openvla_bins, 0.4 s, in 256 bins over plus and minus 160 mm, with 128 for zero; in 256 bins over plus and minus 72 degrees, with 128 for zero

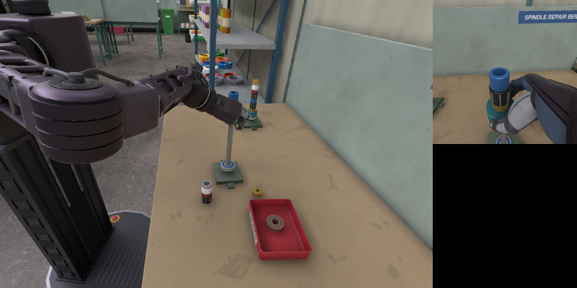R 45 -79 642, 15 29 95, 97 16 -21, 41, tips 13 12 104, 19 65 105, 6 66 105, -8 36 47, -19 35 42. Camera 506, 3 -84 -55

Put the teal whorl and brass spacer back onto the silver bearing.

128 132 131 128 128 128 84 128 128 128 128 128 128 128 128 128 128 128 128 128 128 128
